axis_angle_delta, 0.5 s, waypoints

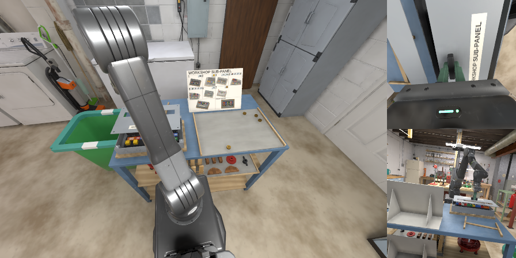R 519 151 146, 0 0 -100, -100 9 0, 14. Camera -90 -13 667, 66 -12 -74, -18 -98 0

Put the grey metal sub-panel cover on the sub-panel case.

position: -5.7 -0.5 -1.4; rotation: -0.02 -0.06 1.00 1.7; gripper: 0.0
